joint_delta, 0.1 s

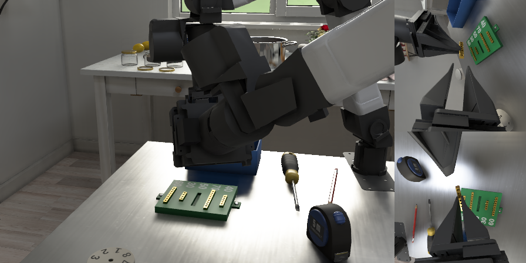R joints 20 18 88 74 66 101, 361 -75 136, -15 39 -91, 98 16 -9, 5. L joints 32 -2 127 -3 62 69, 347 -16 153, 38 -79 -48, -15 46 -88, 24. Camera 320 600 375, 10 -94 -32, -99 -11 0

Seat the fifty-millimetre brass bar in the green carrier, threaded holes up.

R501483514485547472495 L492449520529492440500
